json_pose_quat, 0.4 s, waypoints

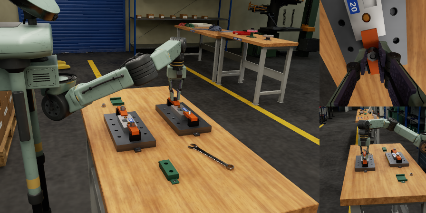R 747 100 90, 0 0 -100, -98 20 0, 19. Base. Camera 232 -1141 540, 31 88 -35, 95 -32 3
{"arm": {"position": [0.747, 0.100, 0.090], "rotation": [0.001, 0.632, -0.775, 0.000], "gripper": 0.019}, "base": [0.000, 0.000, 0.000]}

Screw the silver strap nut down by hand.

{"arm": {"position": [0.748, 0.100, 0.091], "rotation": [0.000, 0.898, -0.440, 0.000], "gripper": 0.032}}
